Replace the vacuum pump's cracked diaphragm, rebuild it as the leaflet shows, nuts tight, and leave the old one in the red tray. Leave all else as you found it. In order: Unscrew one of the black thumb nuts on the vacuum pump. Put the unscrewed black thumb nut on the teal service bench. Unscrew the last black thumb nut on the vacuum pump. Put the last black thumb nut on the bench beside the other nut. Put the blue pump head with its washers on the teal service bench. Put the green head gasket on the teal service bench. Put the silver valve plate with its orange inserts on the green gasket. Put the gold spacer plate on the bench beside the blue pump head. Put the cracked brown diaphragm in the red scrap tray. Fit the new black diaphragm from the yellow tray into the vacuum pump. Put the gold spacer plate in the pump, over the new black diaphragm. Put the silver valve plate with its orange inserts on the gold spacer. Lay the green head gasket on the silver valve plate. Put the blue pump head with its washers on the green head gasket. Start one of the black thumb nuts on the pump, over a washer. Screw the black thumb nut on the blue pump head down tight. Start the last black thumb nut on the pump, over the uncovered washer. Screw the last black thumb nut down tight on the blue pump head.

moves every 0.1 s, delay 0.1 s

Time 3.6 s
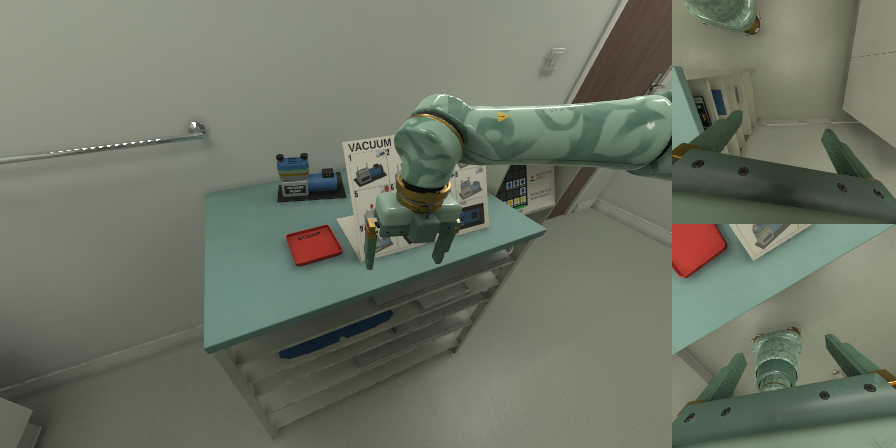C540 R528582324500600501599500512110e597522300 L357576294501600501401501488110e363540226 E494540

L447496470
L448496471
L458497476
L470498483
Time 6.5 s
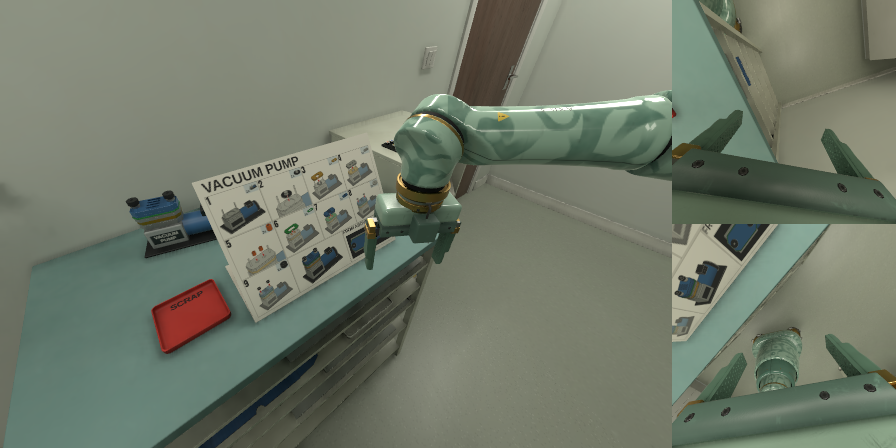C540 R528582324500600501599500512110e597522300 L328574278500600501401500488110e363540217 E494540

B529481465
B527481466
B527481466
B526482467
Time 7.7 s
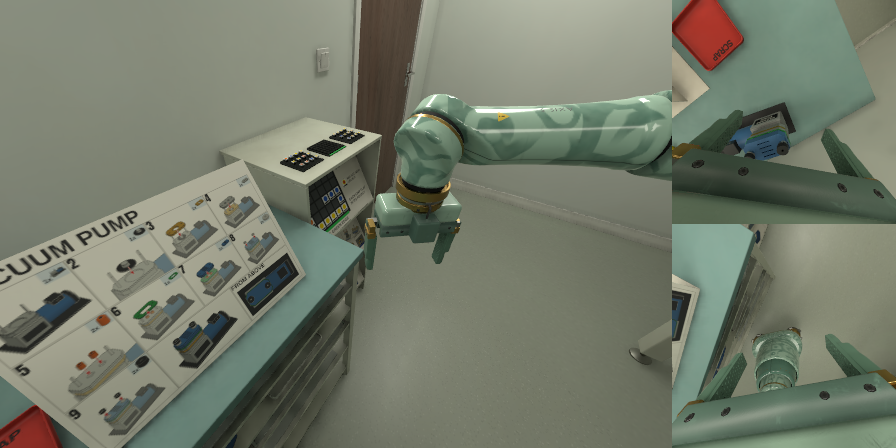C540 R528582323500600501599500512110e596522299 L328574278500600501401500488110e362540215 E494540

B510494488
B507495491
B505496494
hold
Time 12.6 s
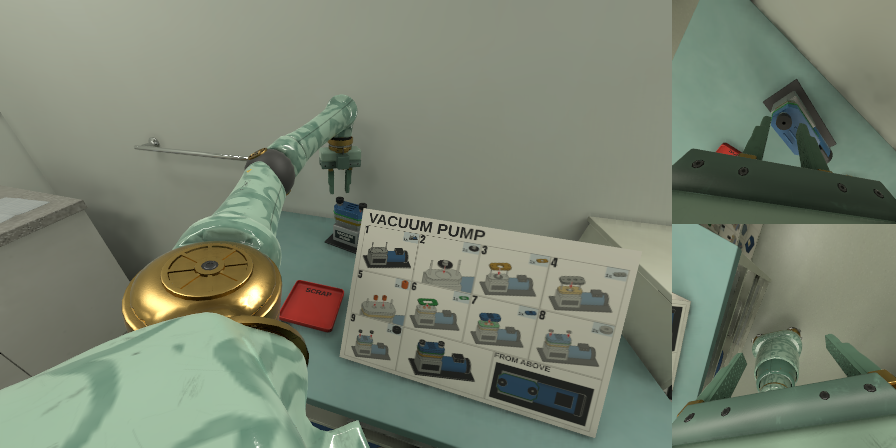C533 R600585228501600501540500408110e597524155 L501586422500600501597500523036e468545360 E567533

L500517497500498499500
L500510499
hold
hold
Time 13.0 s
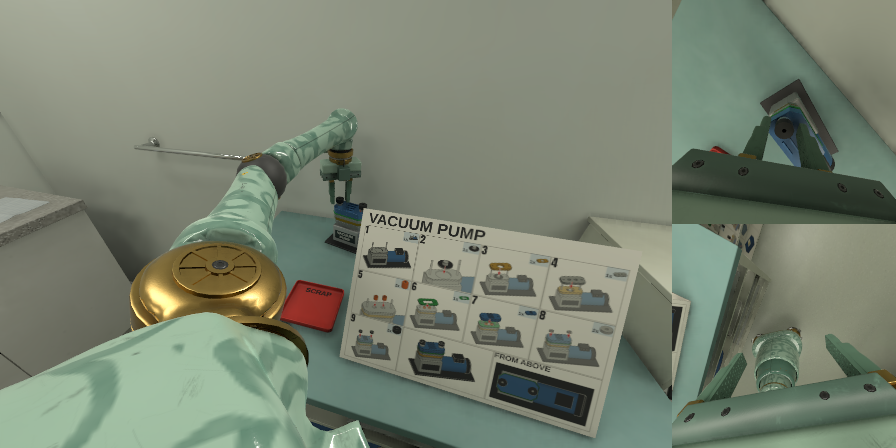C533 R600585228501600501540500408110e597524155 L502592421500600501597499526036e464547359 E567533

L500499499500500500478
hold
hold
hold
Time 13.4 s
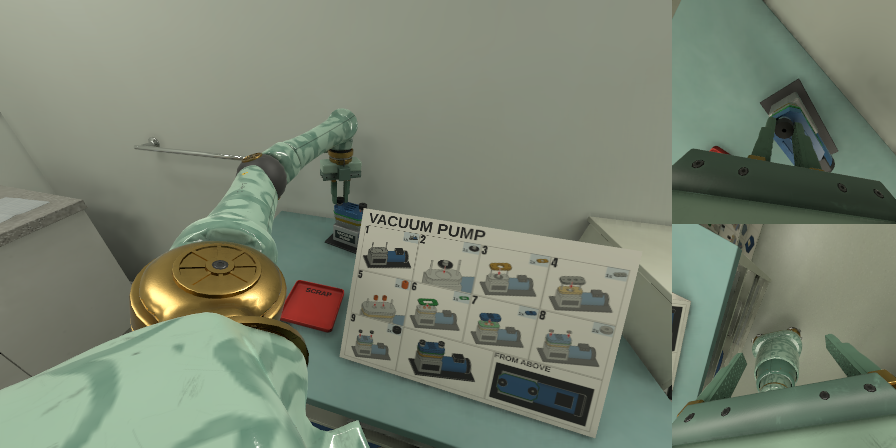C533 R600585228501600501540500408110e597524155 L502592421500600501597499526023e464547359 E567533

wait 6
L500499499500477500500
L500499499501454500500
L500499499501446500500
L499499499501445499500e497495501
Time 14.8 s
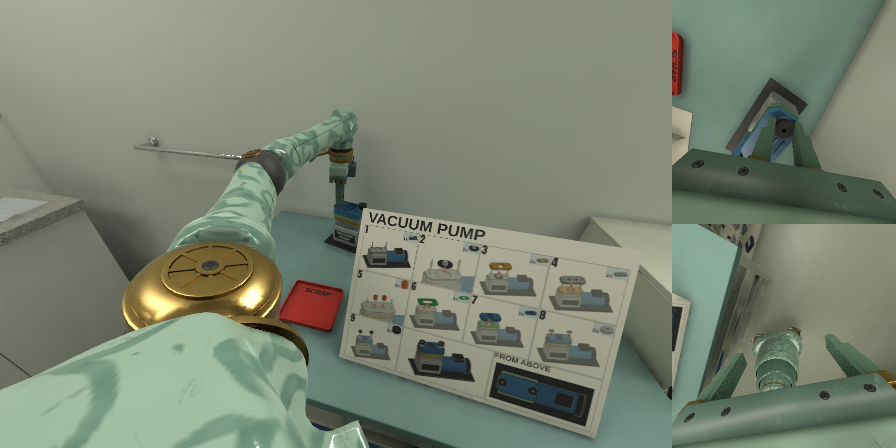C533 R600585228501600501540500408110e597524155 L502592421500600501503499600023e464546359 E567533

L499499498501445500500
L499499498501445500500
L499499498501445500500
L499499498501445500500
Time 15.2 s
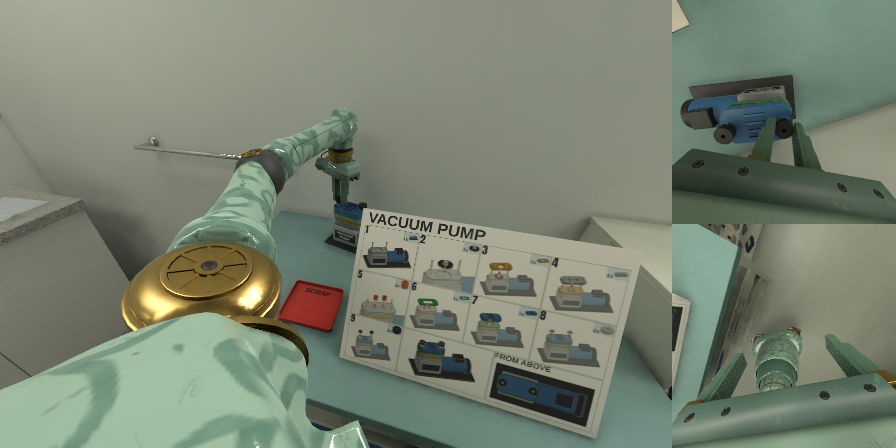C533 R600585228501600500540500408110e597524155 L502592421500600501421500562023e464546359 E567533

L499499498500445500500
L499499498500446499500
L500499498500445499500
L500499497500445499500
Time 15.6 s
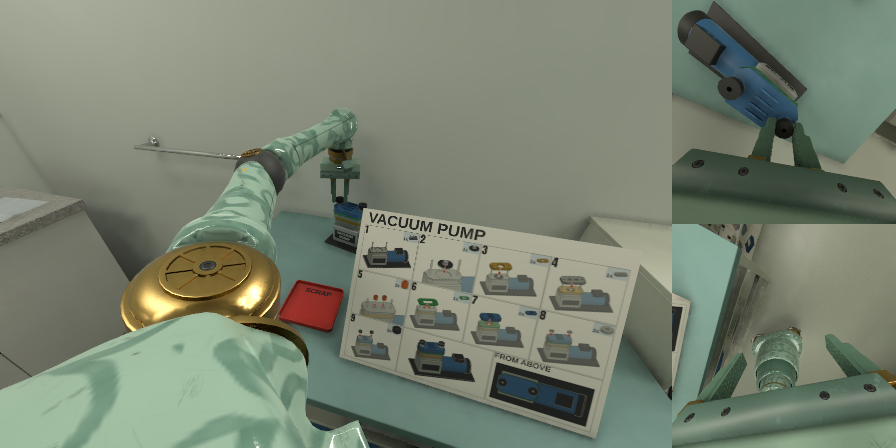C533 R600585228501600501540500408110e597524155 L502592421500600501400500493023e464545359 E567533

L500499497500445499500
L500499498500445499500
L500499498501445499500e497496500
L501498498501448499500
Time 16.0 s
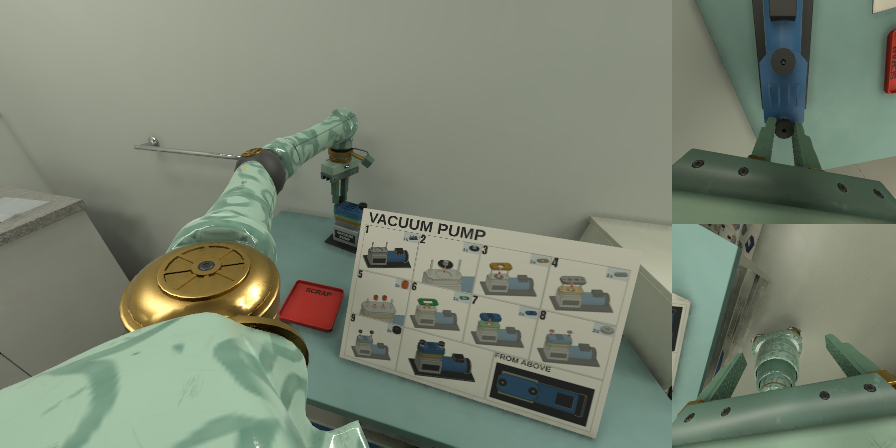C533 R600585228501600501540500408110e597524155 L501592421500600501438501422023e464545359 E567533

L501498498501461499500
L501498498501477499500
L501499498500490499500
L501499498500501499514
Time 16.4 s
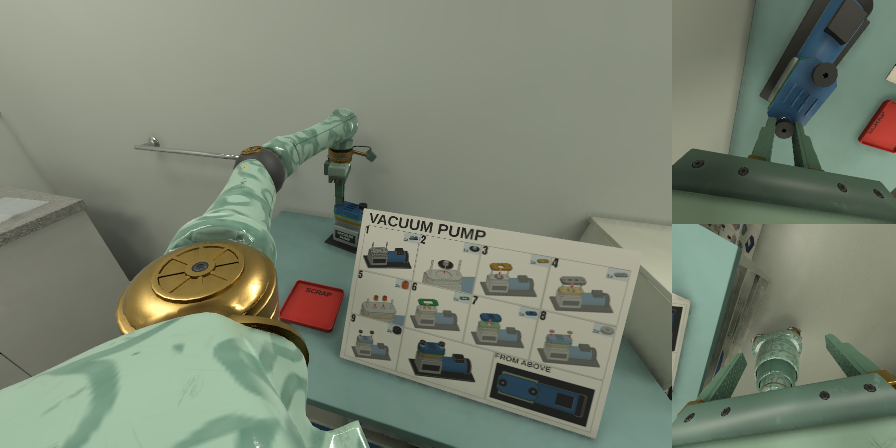C533 R600585228501600500540500408110e597524155 L502592421500600501484501401023e464544359 E567533

L501499498500525499508
L501499498500548500500
L501498498500558500500
L501498498500560500500
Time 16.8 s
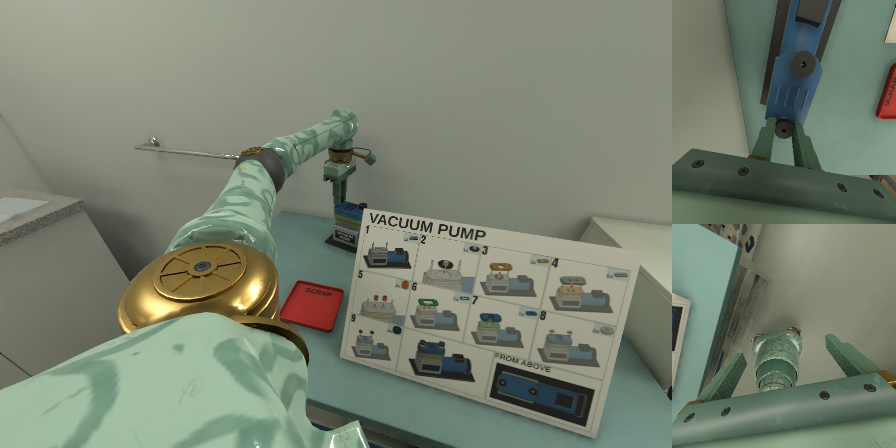C533 R600585228501600501540500408110e597524155 L502592421500600501441501419031e464545359 E567533

L499500499500559500500
L499500500499559500500
L499500500499559501500
L500500500500559501500
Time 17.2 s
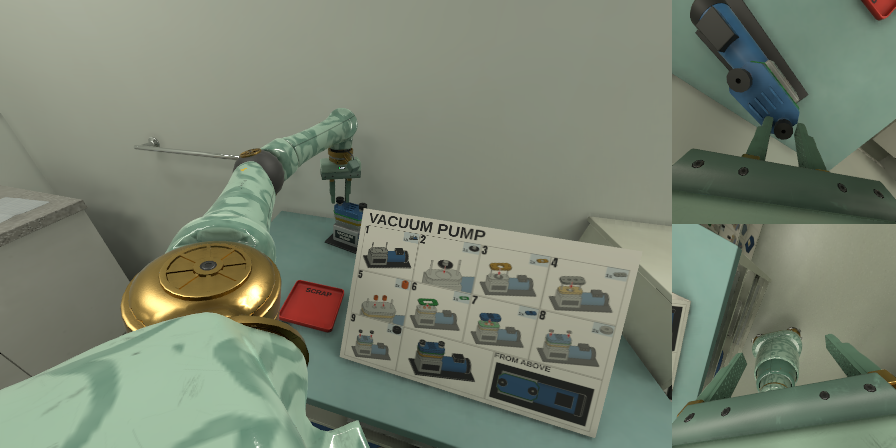C533 R600585228501600501540500408110e597524155 L502591421501600501400501496031e463545359 E567533

L500499500500558500500
L500499499500559500500e499498501
L500500499500559501500
L500499500500559501500
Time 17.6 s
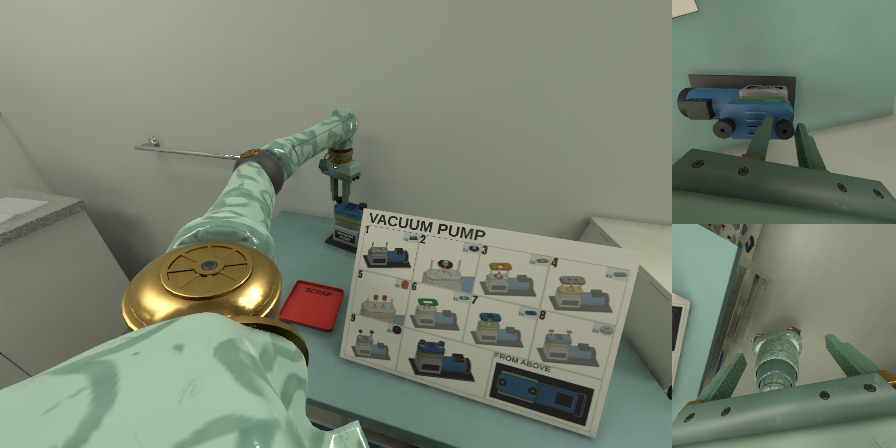C533 R600585228501600501540500408110e597524155 L502591421501600502434499575031e463546359 E567533

L500499500500558501500
L499500500500558500500
L499500500499558500500
L499499500500559501500
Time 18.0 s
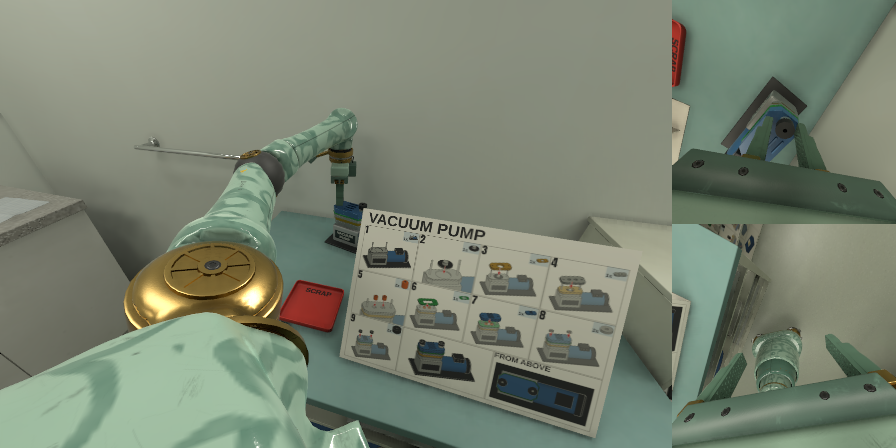C533 R600585228501600501540500408110e597524155 L502592421501600501517499599031e463546359 E567533

L500500499500559501500
L500499499500556500500
L500499500500542500500
L499499500500527500487
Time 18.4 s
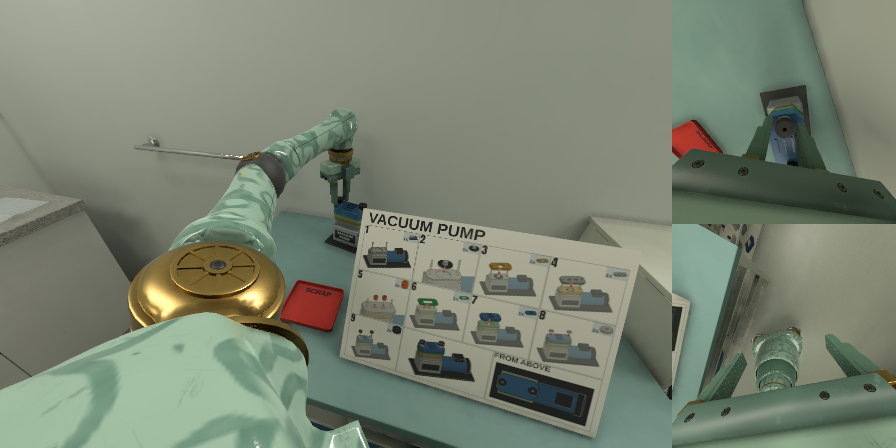C533 R600585228501600501540500408110e597524155 L502591421500600501588499548031e464547359 E567533

L500500500500514500500
L499500500500502500500
L500500499500477500500
L499499499501453500500
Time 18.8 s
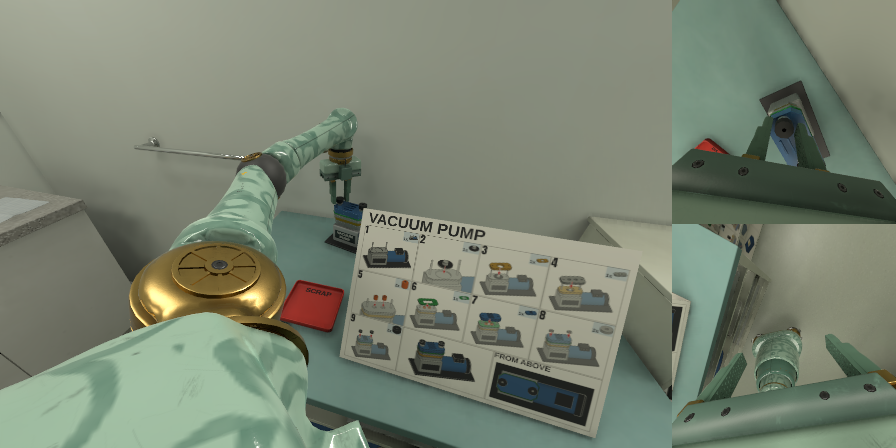C533 R600585228501600501540500408110e597524155 L502592421501600501591499542031e464547359 E567533

L499499500501443500500e498495500
L499499500500441499500
L499499499500441499500
L499499499500441500495
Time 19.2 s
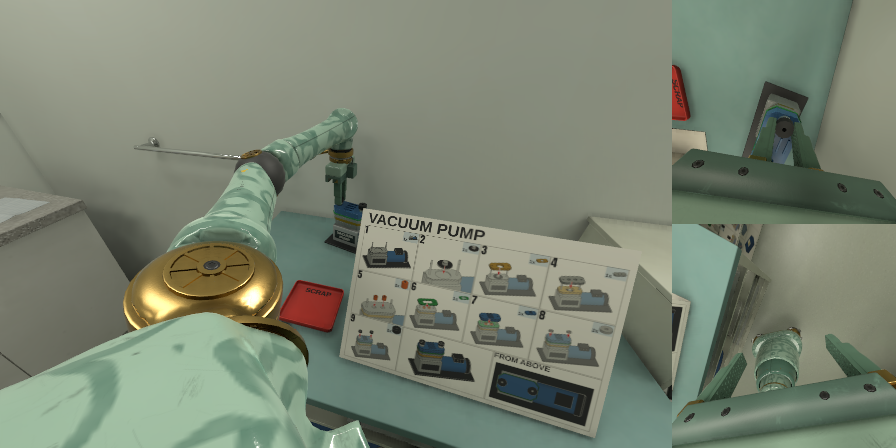C533 R600585228501600501540500408110e597524155 L502592421501600501528499596022e464546359 E567533

L499499499500441500500
L498499498500441499500
L498499498501442499500
L499499498500442500500
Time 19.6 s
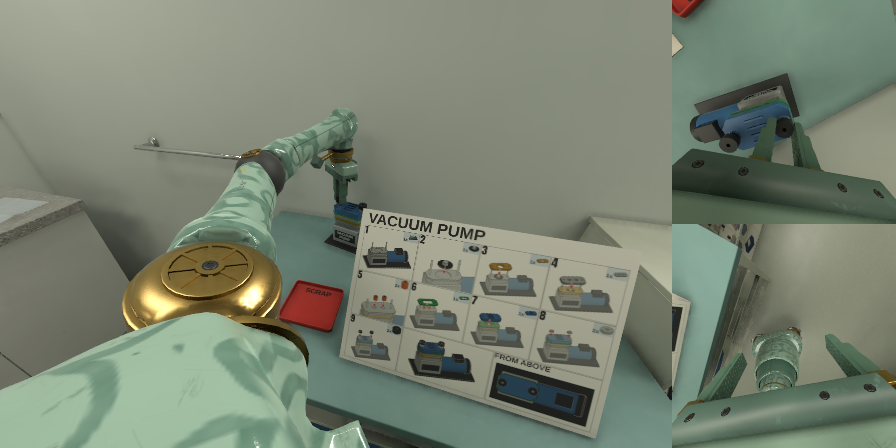C533 R600585228501600500540500408110e597524155 L502592421501600502443499582022e464546359 E567533

L499499497500441500500
L499499497500441499500
L499499497500442499500
L499499497500442499500
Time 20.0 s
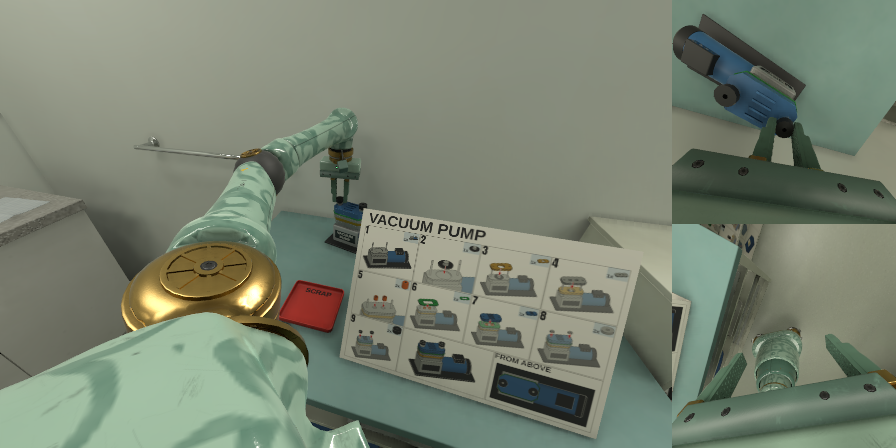C533 R600585228501600500540500408110e597524155 L502592421500600502400500507022e464545359 E567533

L500499497500441499500
L500499497500441499500
L501499497500442499500
L501499497500444499500e499497500
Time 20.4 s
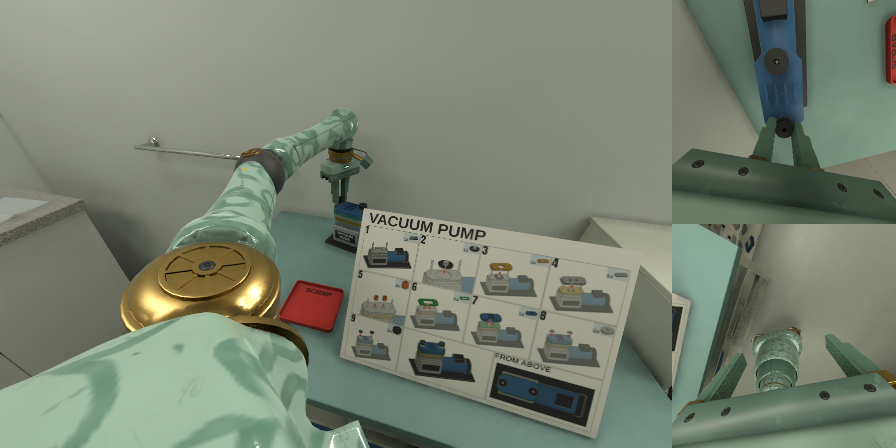C533 R600585228501600500540500408110e597524155 L502592421500600502432501426022e464545359 E567533

L501499497500457499500
L501499498500472499500
L501499498500486499500
hold
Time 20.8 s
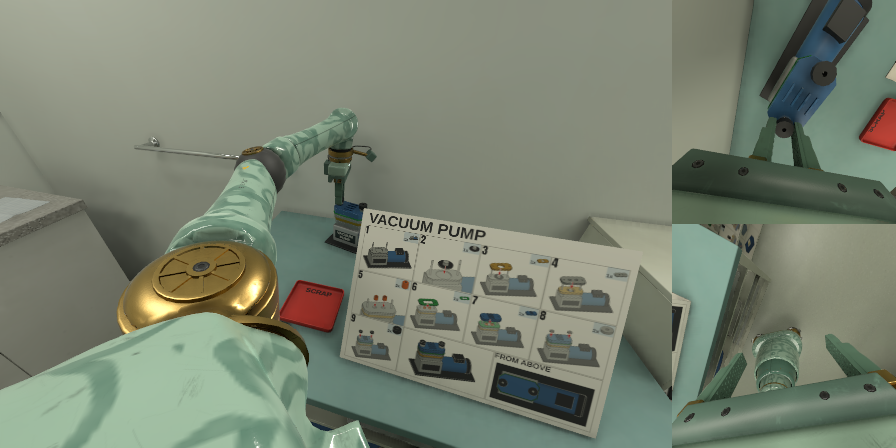C533 R600585228501600501540500408110e597524155 L501592421499600501483501401022e464545359 E567533

hold
L500499499500500500500
hold
hold
hold
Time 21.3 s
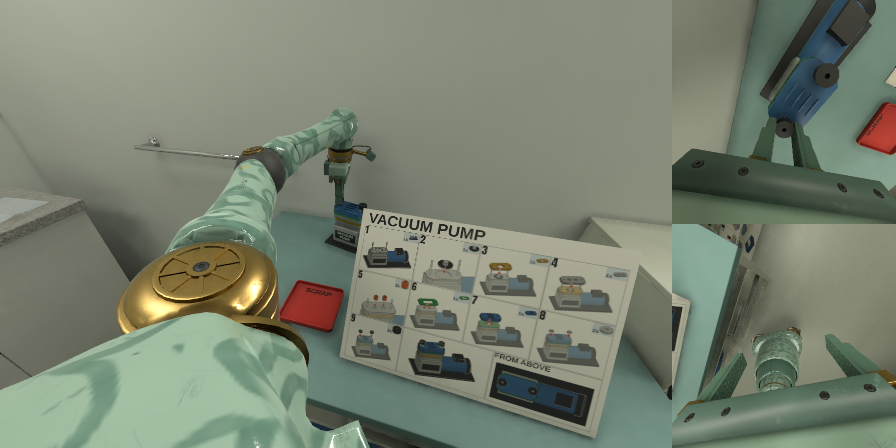C533 R600585228501600501540500408110e597524155 L501592421499600501485501401022e464545359 E567533

L501499499500526499515
L502499498500550499510
L502499498500559500500
L500499499500559500500
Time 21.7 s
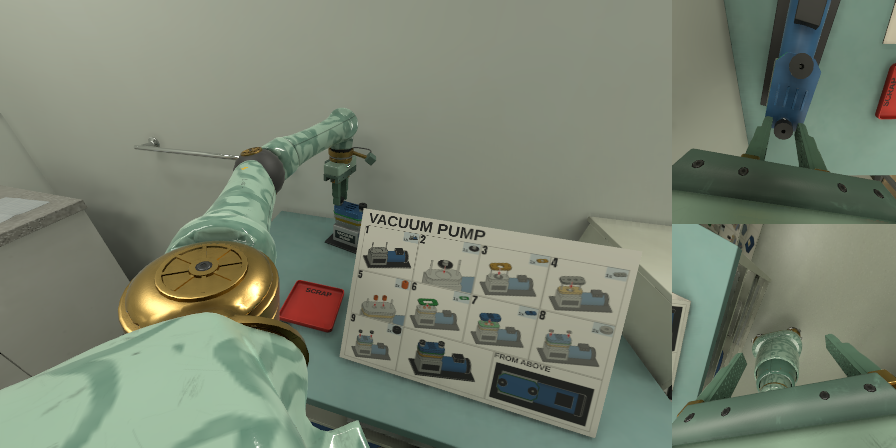C533 R600585228501600501540500408110e597524155 L502591421500600502432501427032e464545359 E567533

L500499500499559500500
L499499500499559501500
L500500500500559501500
L500500499500558500500
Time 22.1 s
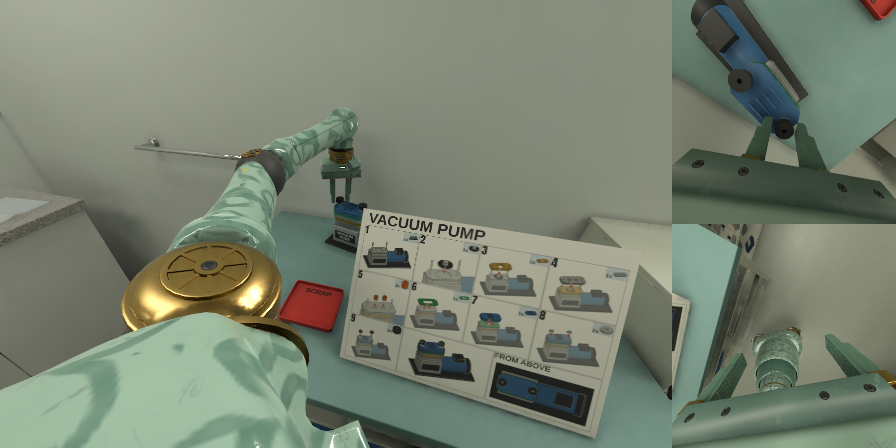C533 R600585228501600501540500408110e597524155 L502591421500600501400500496032e464546359 E567533

L499499499500558500500
L499499500500558501500
L500500500500559501500
L500500500500559501500
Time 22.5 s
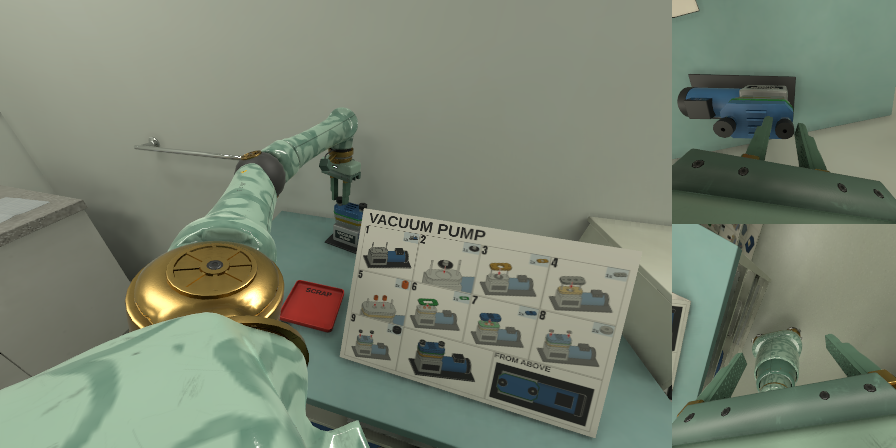C533 R600585228501600501540500408110e597524155 L502591421500600501434499575032e464546359 E567533

L499500500500559500500e499497501
L500499500499559500500
L499499499500558501500
L500500499500559501500
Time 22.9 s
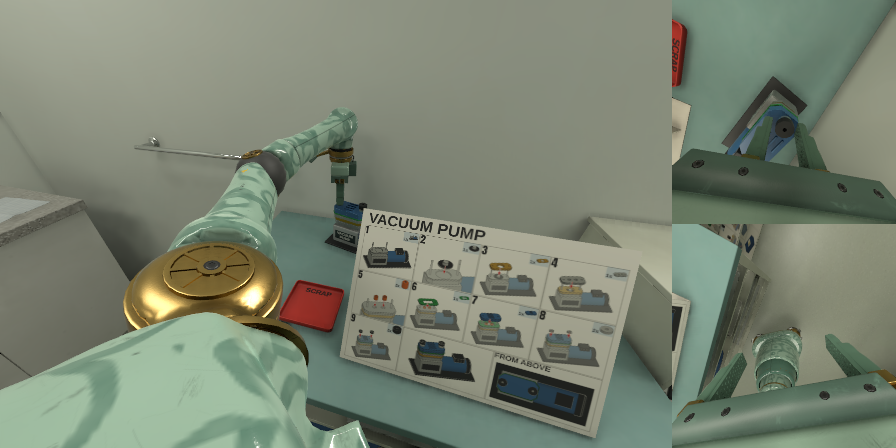C533 R600585228501600501540500408110e597524155 L502591421501600501517499599032e464546359 E567533

L499499500500559500500
L500499500500556500500
L499500500500542500500
L500500500500527500487
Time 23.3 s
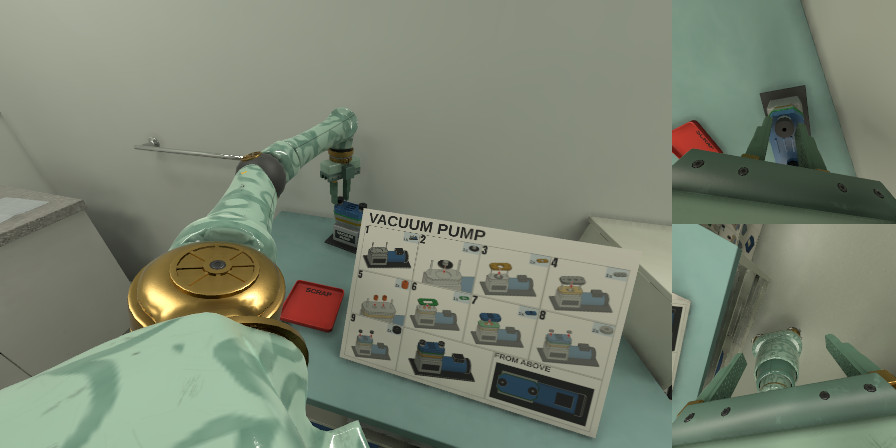C533 R600585228501600501540500408110e597524155 L502591421500600501585499553032e464547359 E567533

L500499500500514500500
L500499499500501500500
L500499499500477500495
L500499499500454500500
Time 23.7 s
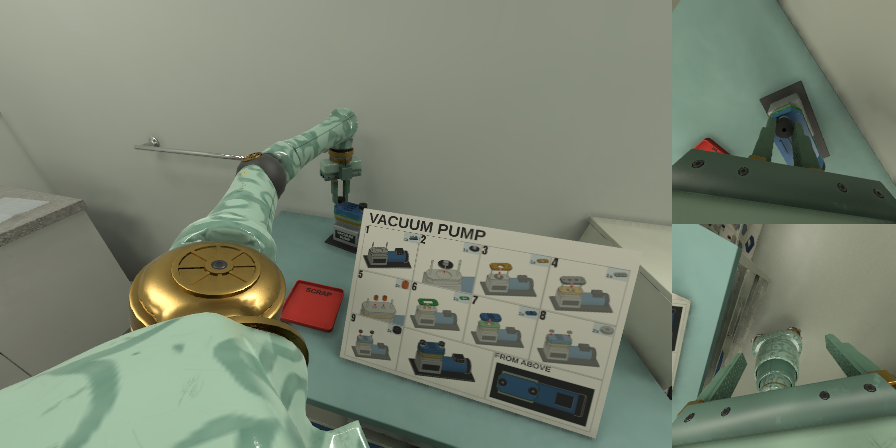C533 R600585228501600501540500408110e597524155 L502591421500600501590499543022e464547359 E567533

L500499499501443500500
L500499499501440500500
L500499499500441499500
L500499499500441499500
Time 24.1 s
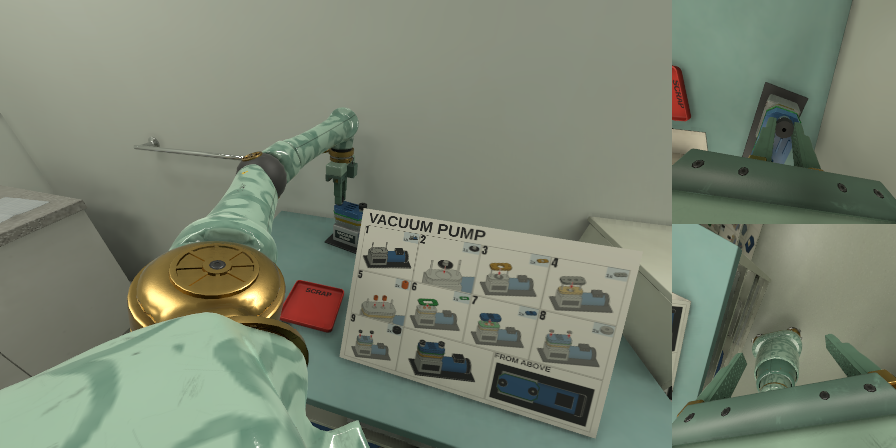C533 R600585228501600501540500408110e597524155 L502591421500600501528499596022e464547359 E567533

L500499499501441499500
L500499498501441499500
L500499498501441499500
L500499498500442499500
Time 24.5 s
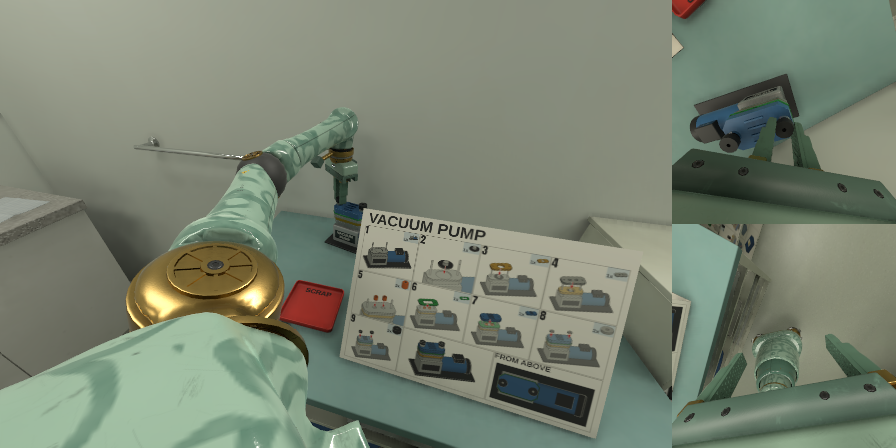C533 R600585228501600500540500408110e597524155 L502591421500600501443499582022e464547359 E567533

L500499498500441499500
L500499498500441499500
L500499497501441499500e496495501
L500499497501441499500
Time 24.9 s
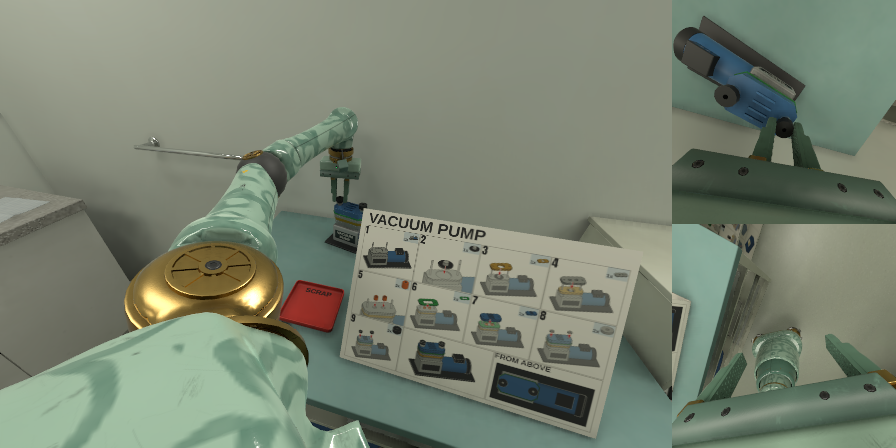C533 R600585228501600500540500408110e597524155 L502591421500600501400500507022e465546359 E567533

L501499497500441499500
L501499497500442499500
L501499497500442499500
L501499498500444499500
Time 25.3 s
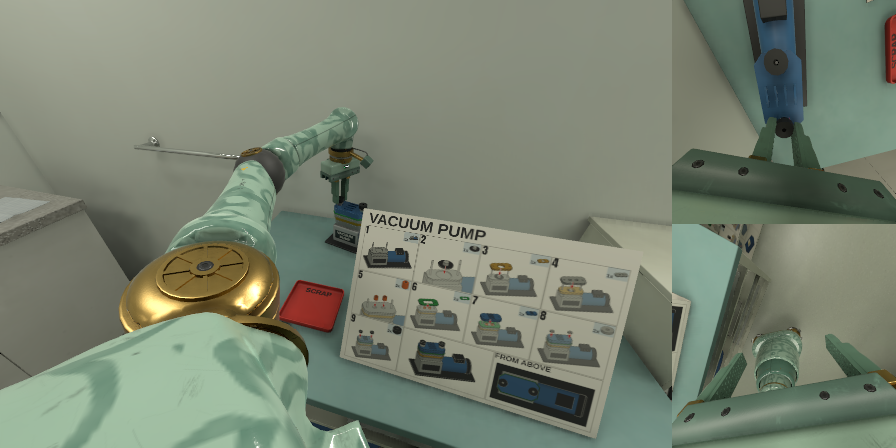C533 R600585228501600500540500408110e597524155 L502591421499600502441501420022e464545359 E567533

L501499498500457498500
L502499498500471498500
L502499498500485499500
hold
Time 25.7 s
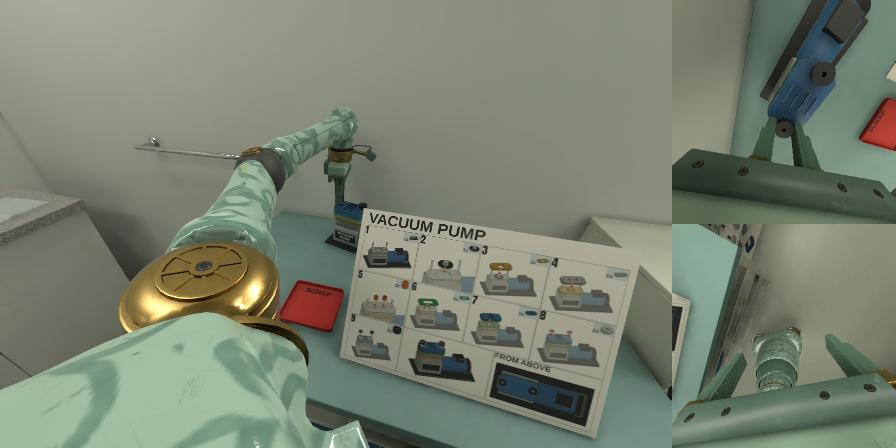C533 R600585228501600501540500408110e597524155 L502591421500600501483501401022e464545359 E567533

hold
L500499499500500500500
hold
hold
hold
L500499499500500500500
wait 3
L500499499500505500514
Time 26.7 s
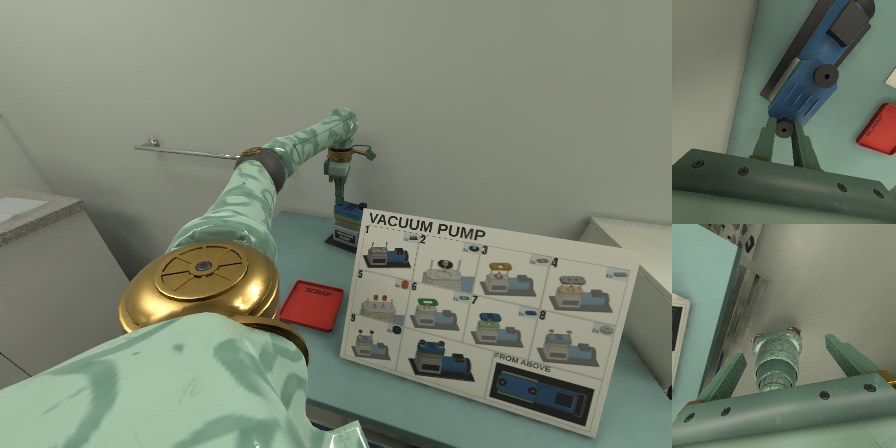C533 R600585228501600501540500408110e597524155 L501591421500600501485501401022e464545359 E567533

L501499499500526500510
L501499498500547500500
L500499499500557500500
L499499500499559500500
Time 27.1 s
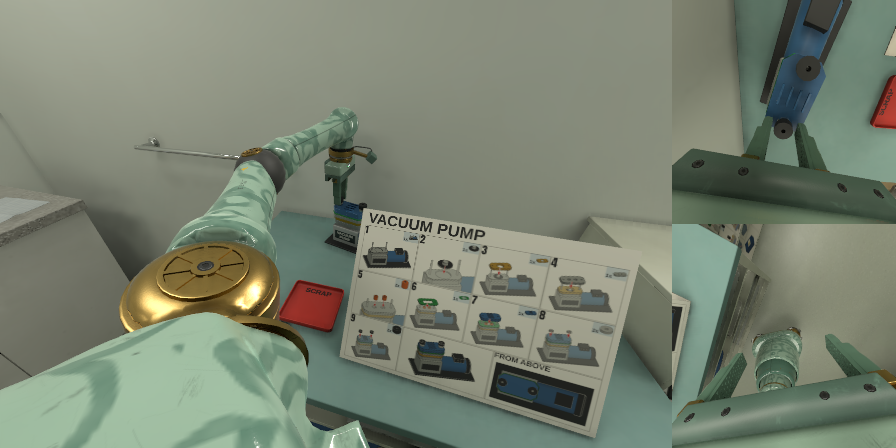C533 R600585228501600501540500408110e597524155 L502591421500600501450501413032e464545359 E567533

L499499500499558500500
L500500500500559501500
L500500500500559501500
L500500499500559501500
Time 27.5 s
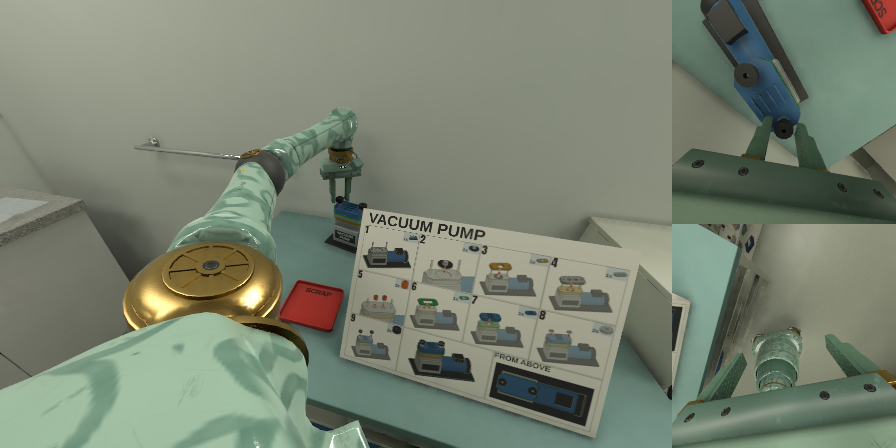C533 R600585228501600501540500408110e597524155 L502591421500600501401501484032e464546359 E567533

L499499499500558500500
L499499500500559500500
L500500500500559501500
L500500500500559501500
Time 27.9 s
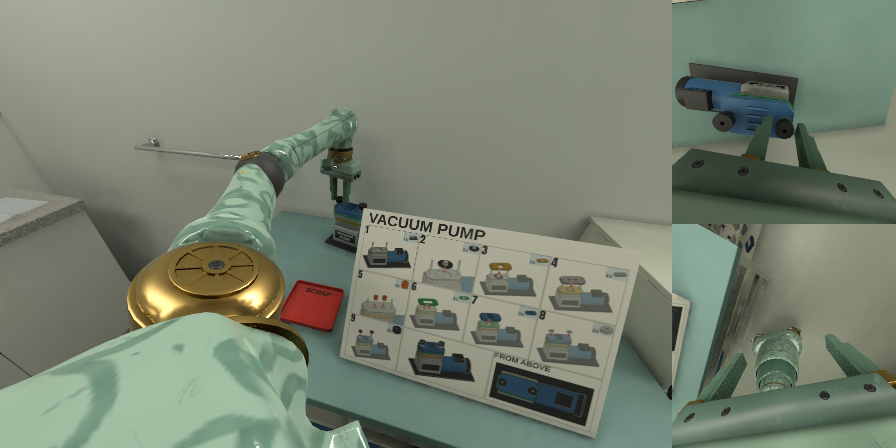C533 R600585228501600501540500408110e597524155 L502591421501600502434499575032e464547359 E567533

L500499500499558501500e501498499
L499499499499558501500
L499499499500559500500
L499500500500559500500
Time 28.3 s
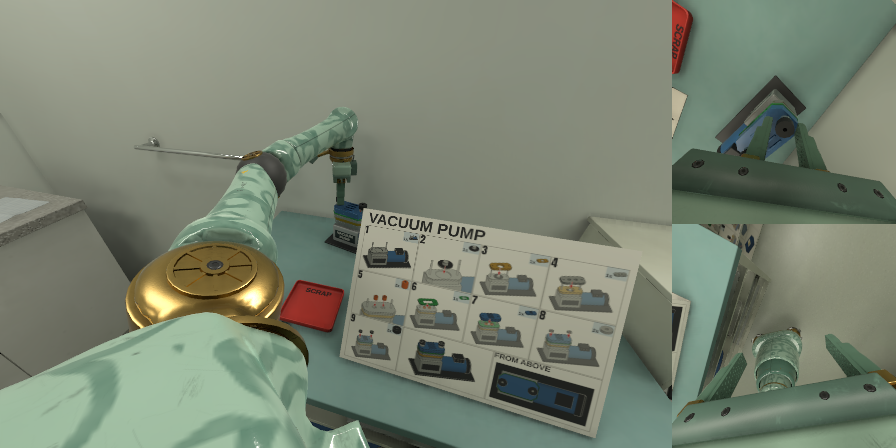C533 R600585228501600501540500408110e597524155 L502591421500600501517499599032e464547359 E567533

L500500500500559501500
L500500500500556501500
L500499500500543500500
L499499500500527500487
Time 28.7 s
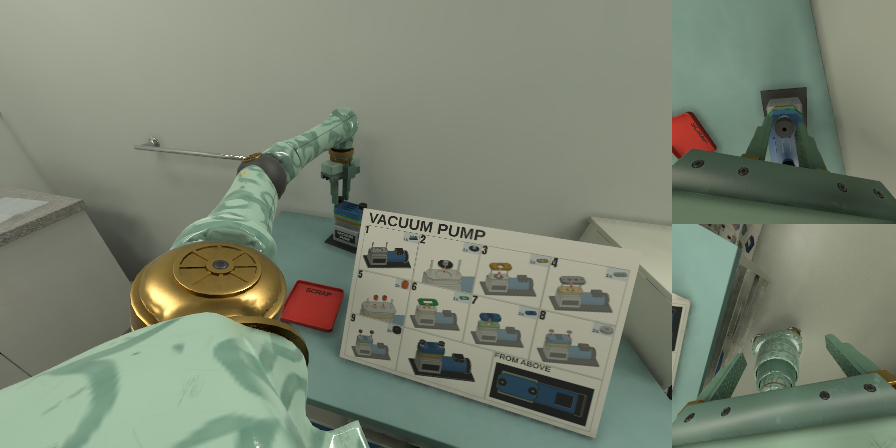C533 R600585228501600501540500408110e597524155 L502591421500600501581499559032e464548359 E567533

L499499500500514500500
L500500499500501500500
L500500499500476500500
L500499499500453499493
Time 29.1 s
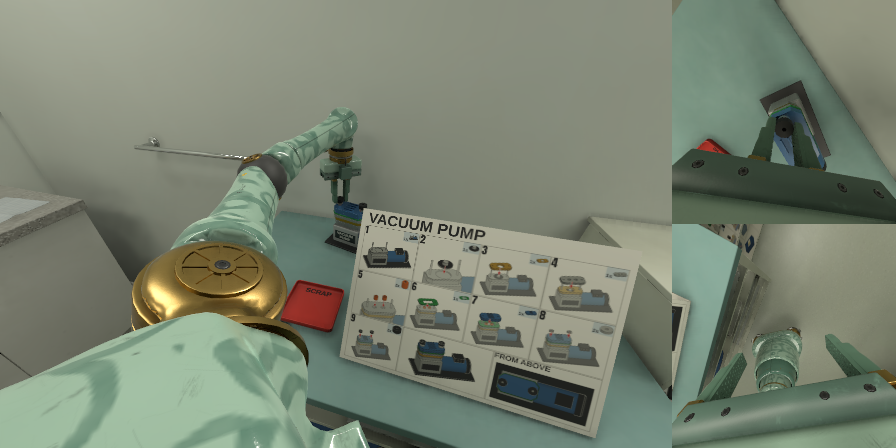C533 R600585228501600501540500408110e597524155 L502591421500600501592499538023e464548359 E567533

L500499499501443499504
L499499499500441499500
L499499499500441499500
L499499499500441500500
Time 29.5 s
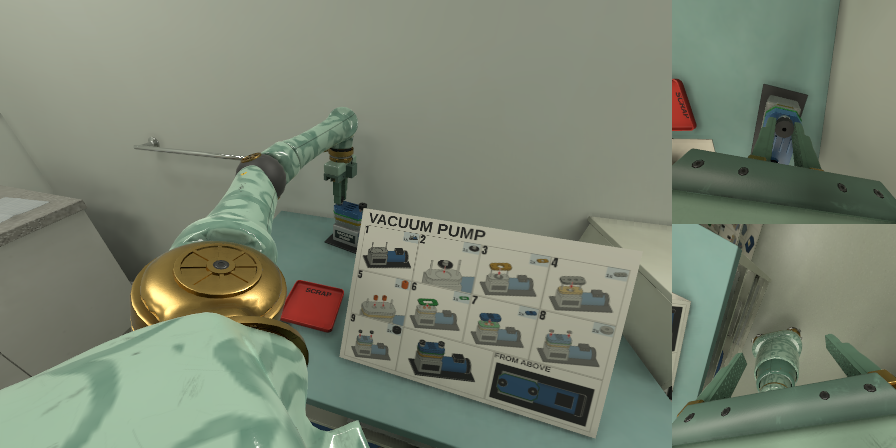C533 R600585228501600501540500408110e597524155 L502591421501600501539499592023e464547359 E567533

L499499499500441500500
L499499498500441499500
L499499498501441499500
L499499498500441500500
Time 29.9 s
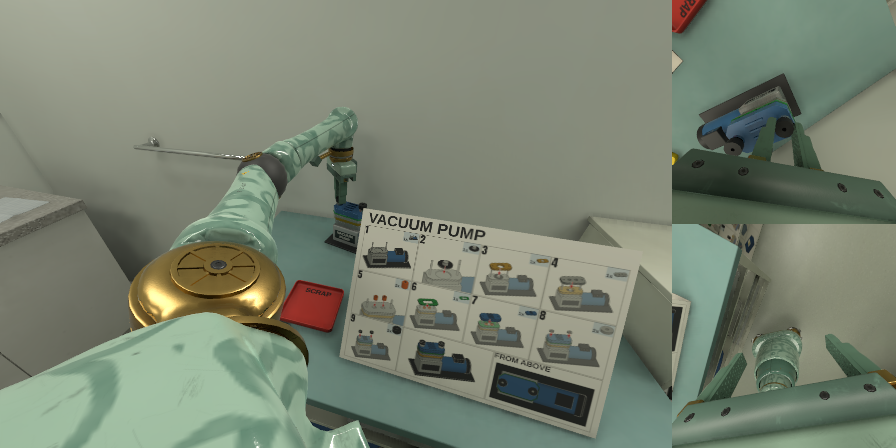C533 R600585228501600500540500408110e597524155 L502591421501600501453499588023e464547359 E567533

L500499498500442500500
L500499498500441499500e498495501
L500499498500441499500
L500499499500442499500
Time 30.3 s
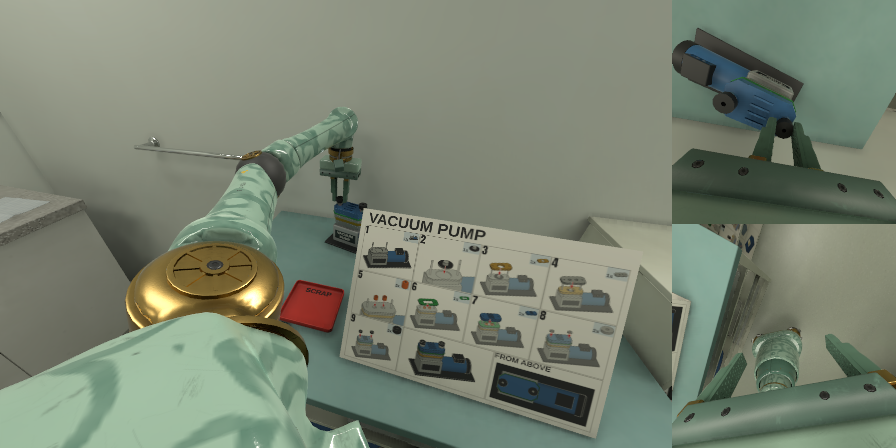C533 R600585228501600500540500408110e597524155 L502591421500600501402500518022e464546359 E567533

L500499499500441499500
L500499499501441499500
L500499498501441499500
L500499498501444499500
